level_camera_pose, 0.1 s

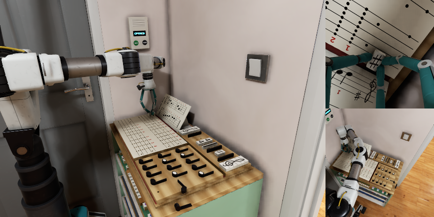R -92 412 1088, 1 100 -2, -42 2 91, 14, tips 0 -22 199, 6 6 197, -7 6 197. Base. Camera 1249, -2 34 94, 100 5 0
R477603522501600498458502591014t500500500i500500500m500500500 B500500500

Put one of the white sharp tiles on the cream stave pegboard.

R477604522501600498458502591000t500523492i501485498m499486498
